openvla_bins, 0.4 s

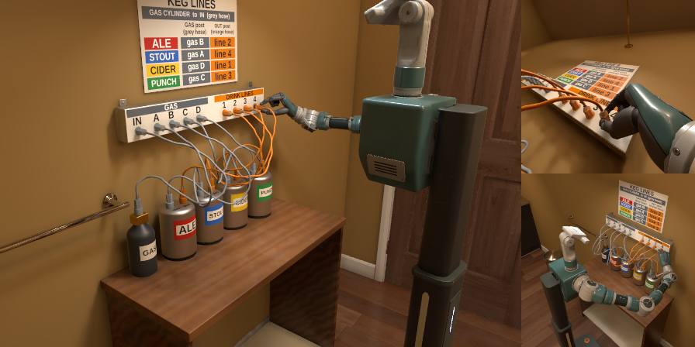R 11 -261 1635, -98 19 -11, -10 -83 -55, 5, tips 16 33 124, 15 61 125, 7 45 62, -10 44 55, -22 42 50. Base. Camera 727, 1 -95 -32

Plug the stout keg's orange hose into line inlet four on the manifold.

127 127 129 130 120 130 0 128 128 128 128 128 128 128 128 128 128 128 128 128 128 128 128 128 128
